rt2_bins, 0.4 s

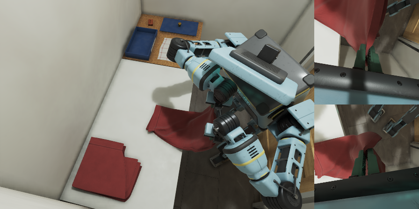R 297 -4 214, -15 -19 -97, -80 59 1, 7. L 396 144 215, -9 -10 -99, -80 60 1, 7. Base. Camera 772 349 1059, -21 -48 -85, -92 40 0

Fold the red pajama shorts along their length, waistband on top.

0 138 126 110 132 133 128 252 140 125 110 130 131 128 241 128 128 128
